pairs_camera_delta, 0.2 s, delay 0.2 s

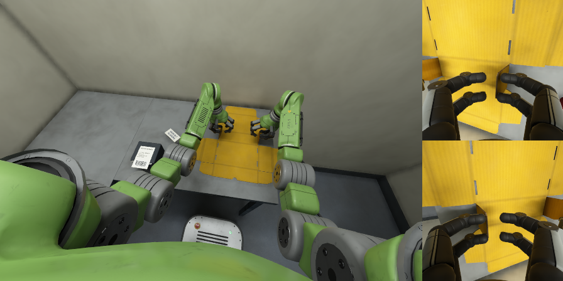R 247 -32 815, -29 49 82, -94 -30 -15, 21, tips 18 -18 127, 18 19 129, -18 19 129, -18 -16 126. L 68 -55 833, 28 58 77, -94 2 33, 21, tips 18 19 129, 18 -18 129, -18 -18 129, -18 15 127. Base. Head 10 58. Camera 740, 0 -53 -85

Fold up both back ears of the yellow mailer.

R: position x=-29 y=+18 z=+38 rotation rx=-3.2 ry=-0.6 rz=+0.4 grip=+9 thumb thumb_x=+0 thumb_y=-5 thumb_z=+4 index index_x=+0 index_y=+4 index_z=+1 middle middle_x=+0 middle_y=+4 middle_z=+1 ring ring_x=+0 ring_y=-8 ring_z=+5 | L: position x=+30 y=+24 z=+31 rotation rx=-3.1 ry=-0.3 rz=+0.1 grip=+10 thumb thumb_x=+0 thumb_y=+4 thumb_z=+2 index index_x=+0 index_y=-6 index_z=+2 middle middle_x=+0 middle_y=-6 middle_z=+2 ring ring_x=+0 ring_y=+10 ring_z=+5 | base forward=+0 left=+0 turn_left=+0.0 | head pan=-0.1 tilt=+0.0
